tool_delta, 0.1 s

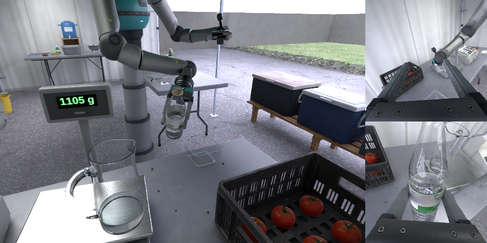R -27 304 632, -20 60 -78, -98 -14 15, 60. L 152 73 1013, -28 7 -96, -95 8 29, 80. Camera 580, 0 43 90, 100 0 0

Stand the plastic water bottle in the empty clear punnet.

R476480470515510497495 L500500500
